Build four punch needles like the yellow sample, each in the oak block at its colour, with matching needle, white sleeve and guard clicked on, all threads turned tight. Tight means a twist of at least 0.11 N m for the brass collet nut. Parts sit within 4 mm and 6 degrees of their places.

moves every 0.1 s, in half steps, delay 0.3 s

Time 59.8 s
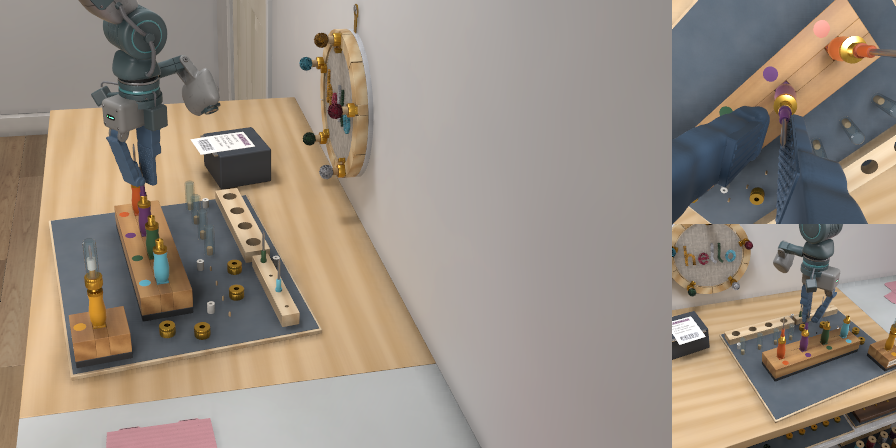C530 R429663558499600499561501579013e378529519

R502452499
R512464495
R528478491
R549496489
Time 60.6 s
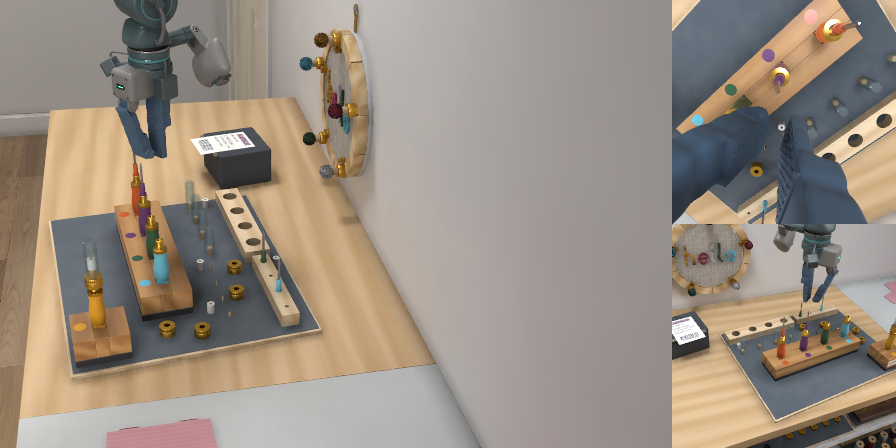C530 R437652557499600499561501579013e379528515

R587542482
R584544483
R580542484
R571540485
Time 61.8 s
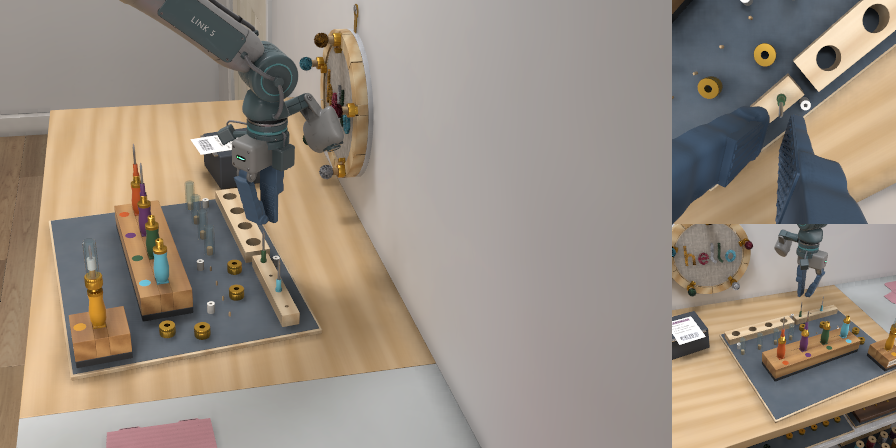C530 R480675549499600500561500579013e408558516

hold
R499502498
R499508498
R499518498
R498524499
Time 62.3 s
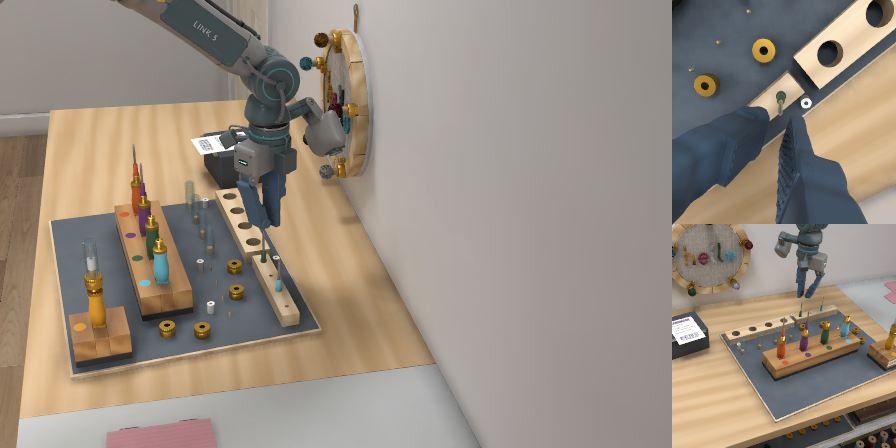C530 R480676549500600500561500579013e408558516

R498530499
R499532498
R497530495
R495522494
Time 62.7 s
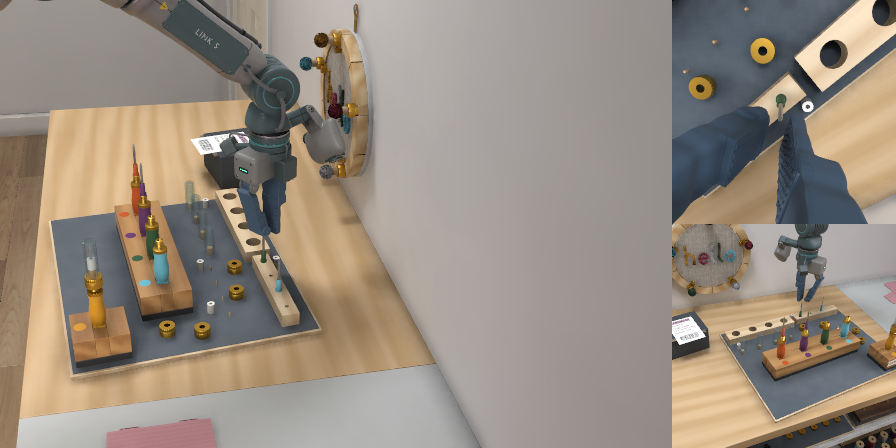C530 R480681549500600500561500579013e409562517

R495514494
R497506497
R497500497
hold
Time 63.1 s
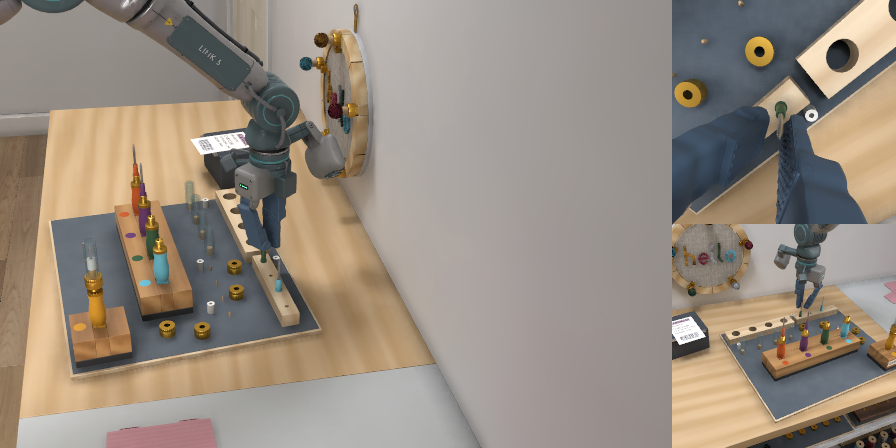C530 R480688549499600500561500579013e411565517

R499496498
hold
hold
hold
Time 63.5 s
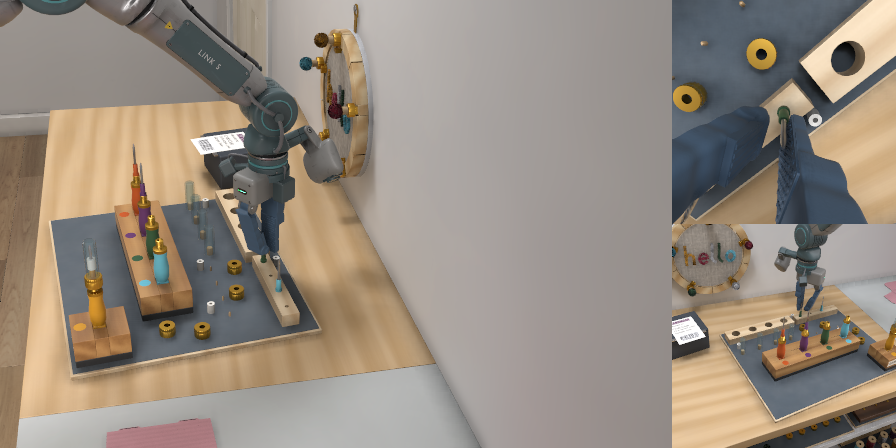C530 R480688548500600500561500579013e411565517

R499498498500500500487
hold
hold
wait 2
R498496499
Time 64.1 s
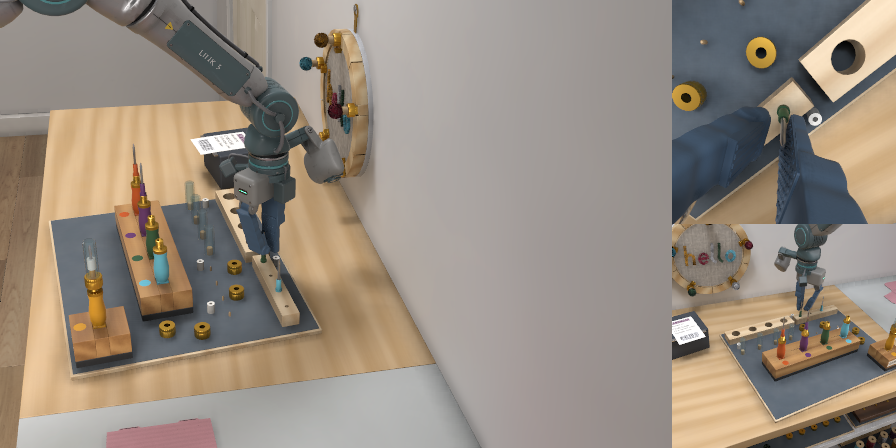C530 R480688548499600500561500579003e411565517

R498492499
R498484499
R496468499
R496450499
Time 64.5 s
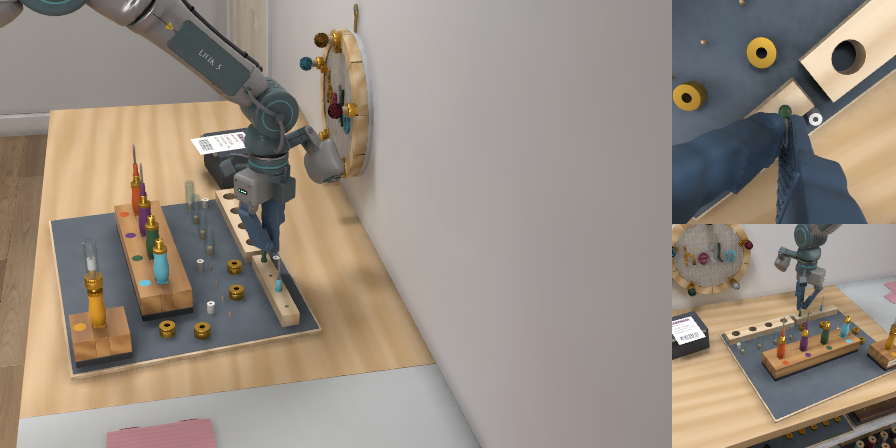C530 R480688548499600500561501579003e411565518

R485434496
R467424490
R445424488
R427430485
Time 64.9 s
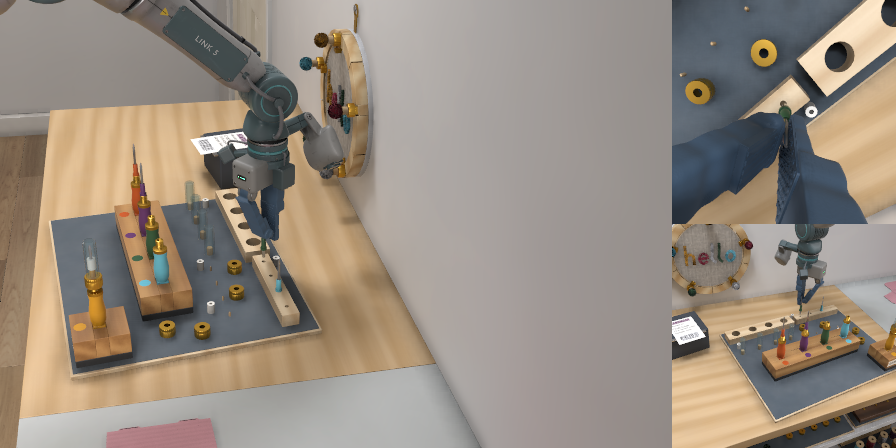C530 R480681549500600500561500579003e409561517

R417440484
R411448482
R409456482
R412460480
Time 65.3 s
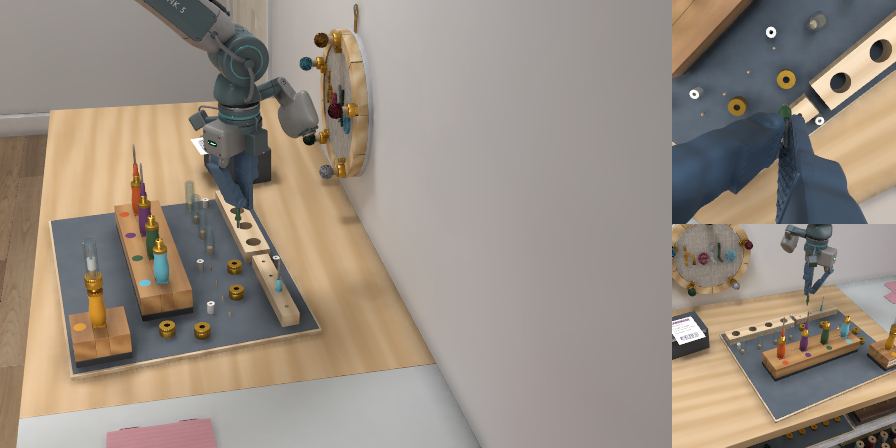C530 R465664546500600500562499579003e396541513

R420466483
R429474486
R441482487
R451488490
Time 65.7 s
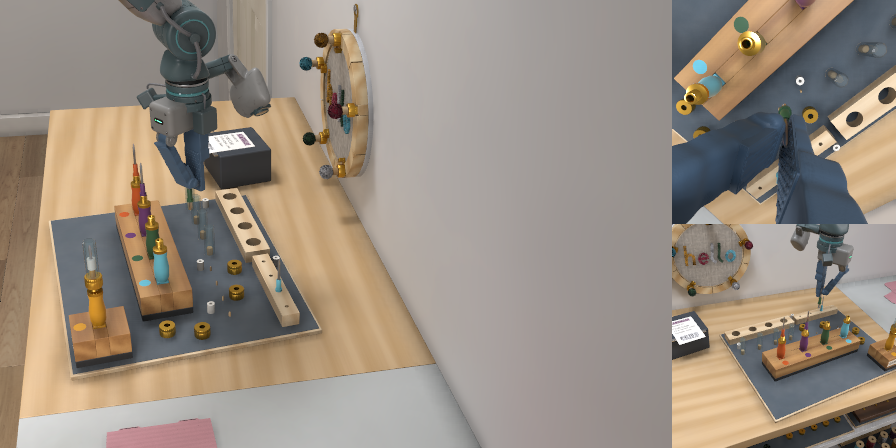C530 R447656543500600500561500579003e383528509

R465496492
R479502494
R491504495
hold
